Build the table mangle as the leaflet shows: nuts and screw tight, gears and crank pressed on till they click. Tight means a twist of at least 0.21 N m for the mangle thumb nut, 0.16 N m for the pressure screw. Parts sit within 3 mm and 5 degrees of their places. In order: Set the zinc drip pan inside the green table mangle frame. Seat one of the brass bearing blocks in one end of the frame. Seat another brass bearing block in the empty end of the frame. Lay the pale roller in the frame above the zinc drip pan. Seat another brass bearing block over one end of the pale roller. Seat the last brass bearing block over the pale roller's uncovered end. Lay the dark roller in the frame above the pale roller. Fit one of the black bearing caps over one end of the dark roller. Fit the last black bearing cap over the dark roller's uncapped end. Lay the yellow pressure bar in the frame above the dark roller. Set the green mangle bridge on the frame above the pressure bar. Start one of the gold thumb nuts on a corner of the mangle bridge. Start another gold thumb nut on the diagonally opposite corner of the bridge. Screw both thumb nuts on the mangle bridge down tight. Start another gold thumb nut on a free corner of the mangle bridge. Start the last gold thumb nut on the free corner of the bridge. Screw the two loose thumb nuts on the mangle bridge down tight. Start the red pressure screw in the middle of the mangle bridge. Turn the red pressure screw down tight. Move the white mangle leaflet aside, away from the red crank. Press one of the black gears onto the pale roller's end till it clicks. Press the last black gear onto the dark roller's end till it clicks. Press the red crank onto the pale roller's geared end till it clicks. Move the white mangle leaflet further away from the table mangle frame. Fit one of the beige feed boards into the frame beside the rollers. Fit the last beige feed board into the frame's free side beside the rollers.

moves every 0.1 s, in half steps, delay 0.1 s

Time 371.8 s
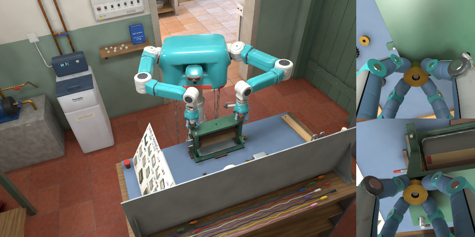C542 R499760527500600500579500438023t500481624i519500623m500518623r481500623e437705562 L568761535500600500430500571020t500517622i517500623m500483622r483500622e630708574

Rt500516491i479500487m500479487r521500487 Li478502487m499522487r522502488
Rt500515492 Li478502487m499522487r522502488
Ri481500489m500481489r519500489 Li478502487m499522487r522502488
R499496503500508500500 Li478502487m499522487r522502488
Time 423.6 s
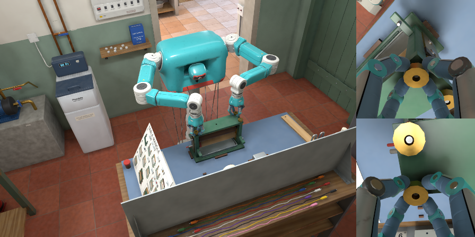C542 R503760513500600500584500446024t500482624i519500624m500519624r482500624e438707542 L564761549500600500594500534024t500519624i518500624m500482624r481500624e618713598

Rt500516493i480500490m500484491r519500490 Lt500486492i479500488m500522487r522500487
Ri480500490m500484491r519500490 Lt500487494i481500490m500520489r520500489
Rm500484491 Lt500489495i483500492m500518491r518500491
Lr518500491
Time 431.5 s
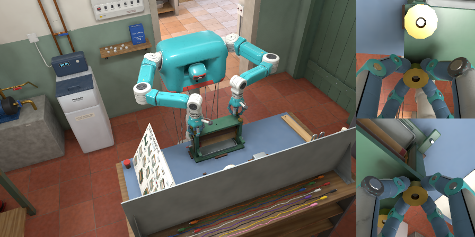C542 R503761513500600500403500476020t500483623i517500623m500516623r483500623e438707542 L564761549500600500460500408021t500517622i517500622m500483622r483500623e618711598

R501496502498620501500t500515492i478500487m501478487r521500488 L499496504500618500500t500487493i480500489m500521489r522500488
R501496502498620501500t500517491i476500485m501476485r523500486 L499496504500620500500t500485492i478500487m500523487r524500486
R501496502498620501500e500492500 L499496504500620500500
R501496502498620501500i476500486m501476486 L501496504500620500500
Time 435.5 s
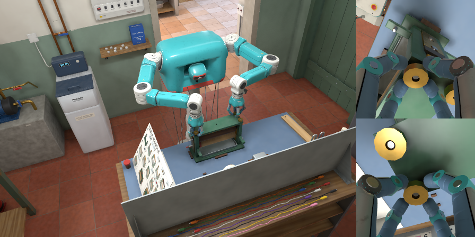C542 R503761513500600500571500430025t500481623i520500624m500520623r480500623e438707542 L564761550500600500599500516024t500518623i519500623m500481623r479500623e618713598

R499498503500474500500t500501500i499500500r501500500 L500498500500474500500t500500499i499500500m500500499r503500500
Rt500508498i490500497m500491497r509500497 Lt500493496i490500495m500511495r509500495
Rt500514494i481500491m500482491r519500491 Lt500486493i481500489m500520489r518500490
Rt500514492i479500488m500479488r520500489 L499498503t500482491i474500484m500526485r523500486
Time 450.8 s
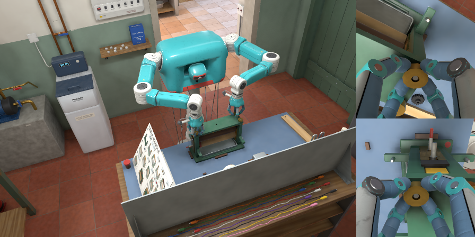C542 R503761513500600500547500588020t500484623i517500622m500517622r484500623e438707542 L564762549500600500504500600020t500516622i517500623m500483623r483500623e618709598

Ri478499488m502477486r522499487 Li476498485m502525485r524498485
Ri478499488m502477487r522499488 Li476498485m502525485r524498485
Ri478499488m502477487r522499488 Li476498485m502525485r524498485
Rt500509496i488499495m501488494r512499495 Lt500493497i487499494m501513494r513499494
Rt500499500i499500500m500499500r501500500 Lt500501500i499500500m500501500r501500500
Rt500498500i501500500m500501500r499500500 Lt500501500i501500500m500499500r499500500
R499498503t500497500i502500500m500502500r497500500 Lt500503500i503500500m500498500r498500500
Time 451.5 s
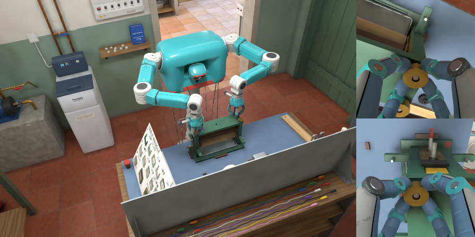C542 R503761513500600500547500588021t500483623i518500623m500518623r483500623e438707542 L564762549500600500510500600022t500517623i517500623m500482624r482500623e618709598

Rt500497499i503500499m500503499r496500499 Lt500503499i503500499m500497499r497500499
Rt500495500i504500500m500505500r494500500 Lt500505500i506500499m500495499r495500499
Ri505500500 Lm500495499
Ri503500500 Li504500500
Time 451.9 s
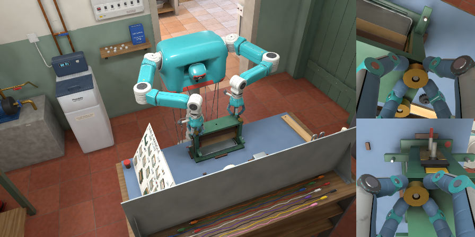C542 R503761513500600500547500588029t500479623i521500623m500521622r479500623e438707542 L564761549500600500511500599029t500521622i520500623m500479623r479500623e618709598

Lm500498500
hold
hold
Lt500501500
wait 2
R496470501500498500500 L504472505
R485446501500492500500t500495500i504500500m500505500r496500500 L515450512500494500500
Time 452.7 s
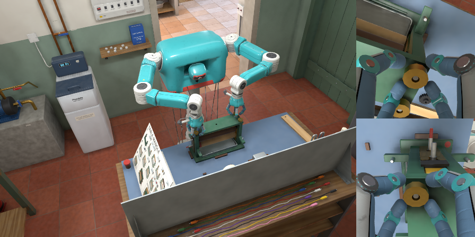C542 R503761513500600500548500588034t500476623i524500623m500524623r476500623e438707542 L564762549500600500511500599036t500524623i524500623m500475623r476500623e618709598

R450440496500474500500t500489500i511500500m500511500r489500500 L545456531500480500500
R411450493502456499500 L579476549500468500500
R390456490502444499500 L597488559500460500500
R385460487500440500500 L602494562500458500500
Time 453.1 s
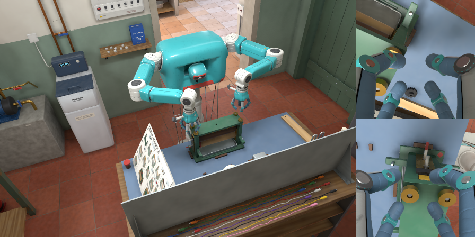C542 R493751512500600500531500595050t500467623i531500623m500532623r469500623e429702543 L573754555500600499498501600036t500524623i524500623m500475623r476500623e627705605

R385460487500440500500 L603496564502458499500
R384460490502440499500 L602494562502456499500
R385460487502438499500 L602494562500456500500
R385462487502438499500 L600494562500458500500
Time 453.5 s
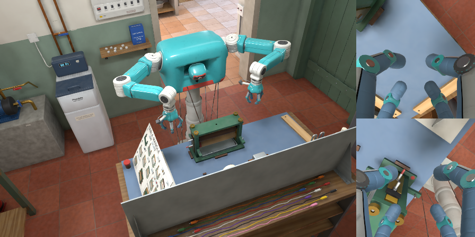C542 R468742509501600500487500599056t500465623i535500623m500535623r465500623e409698549 L596753568500600500466500594036t500524623i524500623m500475623r476500623e642703624

R386464489500438500500 L598494561500460500500
R384468490500438500500 L592496557500462500500
R383484488500438500500 L575496544500468500500
R385506487502438499500 L552496533502478499500
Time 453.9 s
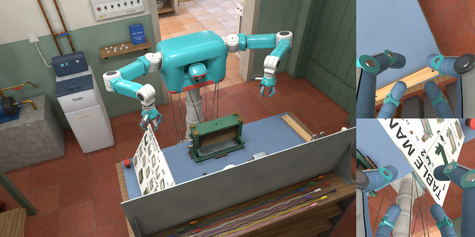C542 R446736507500600500449500586056t500465623i535500623m500535623r465500623e396695558 L614753579500600500442500581036t500524623i524500623m500475623r476500623e650700646

R394540486502442499500 L527496516502488499500
R407568488499448498500
R425590492499458498500 L500498500
R441602495500466500500
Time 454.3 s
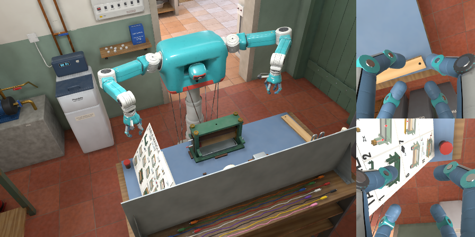C542 R420743504500600501415500553056t500465623i535500623m500535623r465500623e386697566 L624752585500600500431500572036t500524623i524500623m500475623r476500623e651698653

R449606494500468500500
R452606496499470498500e491530505
R452606496499472498500e495528504
R454598497499474498500e499532498
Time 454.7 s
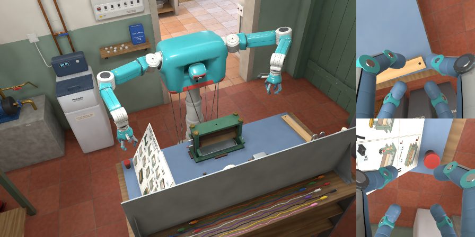C542 R408766502500600501405500530056t500465623i535500623m500535623r465500623e383703568 L624752585500600500431500572036t500524623i524500623m500475623r476500623e651698652

R463578498500478500500e499534496
R474554498498484501500
R485526501498492501500
R496506501
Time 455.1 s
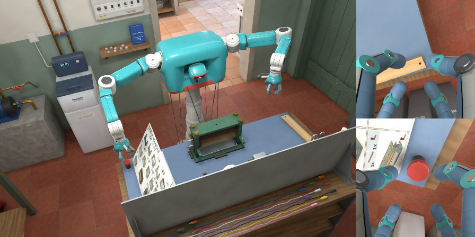C542 R399783501500600501401500514056t500465623i535500623m500535623r465500623e383710568 L624752585500600500431500572036t500524623i524500623m500475623r476500623e651698652

hold
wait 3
R499498503
L498498501
hold
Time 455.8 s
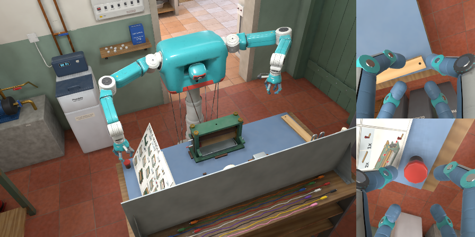C542 R399785501500600500401500513056t500465623i535500623m500535623r465500623e383711568 L624753585500600500431500572036t500524623i524500623m500475623r476500623e651698652

hold
hold
R498522505
R496548508
R494560508
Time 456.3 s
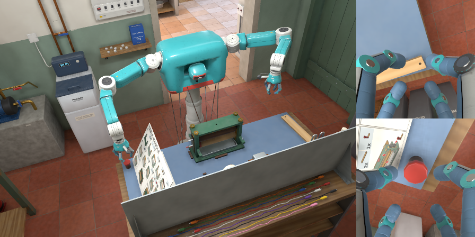C542 R399786502500600500401500514056t500465623i535500623m500535623r465500623e383711568 L624753585500600500431500572036t500524623i524500623m500475623r476500623e651698652

R494556508
R498550505 L501498502
R499540503
R501522502
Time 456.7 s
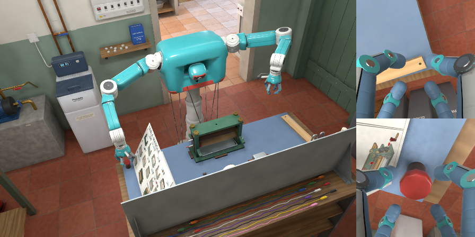C542 R398799503500600500401500513056t500465623i535500623m500535623r465500623e384717567 L624753585500600500431500572036t500524623i524500623m500475623r476500623e651698652

hold
hold
Rt500504500i497500500m500496500r504500500
Rt500512500i489500500m500488500r512500500
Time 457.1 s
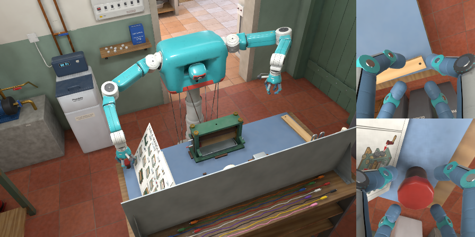C542 R398802503500600500401500513056t500465623i535500623m500535623r465500623e385719567 L624753585500600500431500572036t500524623i524500623m500475623r476500623e651698652

Rt500512500r512500500
Rt500505500m500492500r508500500
Rt500504498i494500498m500493497r507500497
Rt500510495i487500494m500484493r515500493
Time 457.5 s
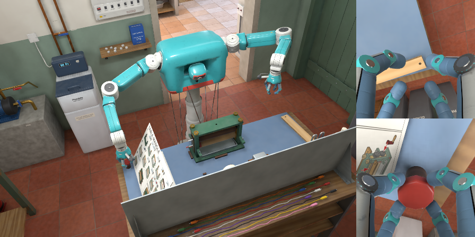C542 R398802503500600500401500513038t500475623i525500623m500526624r474500624e385719567 L624753585500600500431500572036t500524623i524500623m500475623r476500623e651698652

Rt500516492i479500490m500477488r524500488
Rt500511495i486500494m500484493r516500493
Rt500510496i487500495
Rm500485494
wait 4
R500498500
hold
hold
R500470500
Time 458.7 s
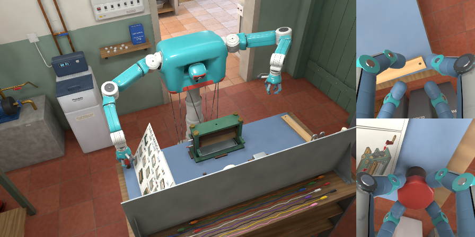C542 R398802503500600500401500513035t500476622i524500622m500525622r476500622e385719567 L624753585500600500431500572036t500524623i524500623m500475623r476500623e651698652

R502438499499498498500
R511406502499494498500i486500494m500483493r517500493
R523390507500486500500t500512495i483500493m500481492r519500492
R537384510501478502500t500511496i486500494m500483493r516500493
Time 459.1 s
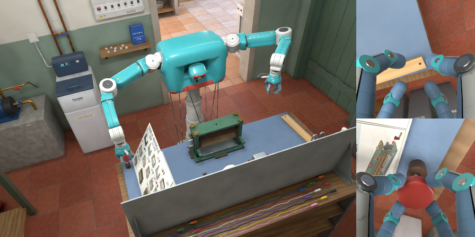C542 R399791503501600500401501511035t500476622i524500622m500525622r476500622e383713568 L624753585500600500431500572036t500524623i524500623m500475623r476500623e651698652

R548384511500472500500
R555386512500468500500t500512495i483500493m500481492r519500492
R556388514500468500500t500514494i481500491m500479490r521500490
R555388512500468500500t500515493i480500490m500478489r522500489
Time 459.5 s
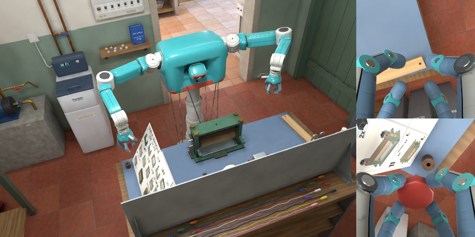C542 R409767505500600500400500492034t500476622i524500622m500525622r476500622e382703570 L624753585500600500431500572036t500524623i524500623m500475623r476500623e651698652

R557388512500468500500
R562390512500466500500i480500491
R569396514500464500500
R582412518500456500500
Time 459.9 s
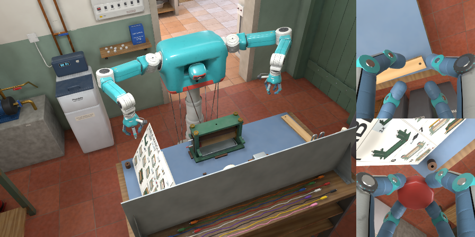C542 R422743508500600500405500468034t500477622i524500622m500524622r476500622e385697568 L624753585500600500431500572036t500524623i524500623m500475623r476500623e651698652

R596432521500448500500e542482464
R608462524500444500500
R617488527500442500500
R619508526502440499500
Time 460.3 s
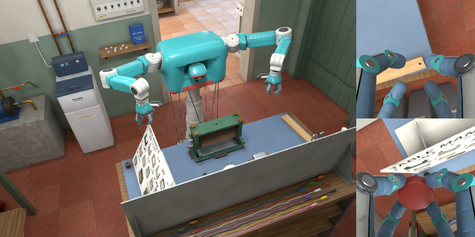C542 R443729512500600500423500436034t500477622i524500622m500524622r476500622e393693560 L624753585500600500431500572036t500524623i524500623m500475623r476500623e651698652

R617520525502440499500
R617526525500440500500
R617526527499440498500
R617526527499440498500
